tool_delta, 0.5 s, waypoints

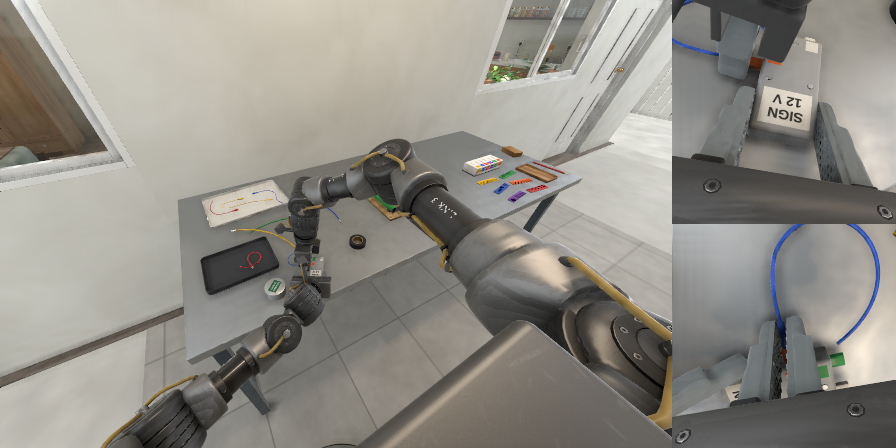R -104 628 519, -10 100 1, 8 -1 100, 6. L -65 628 475, 4 56 83, 100 -1 -5, 43. Camera 645, 0 65 76, 100 0 0

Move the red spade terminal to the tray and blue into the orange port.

R499502501500500500494 L499502502497500503490
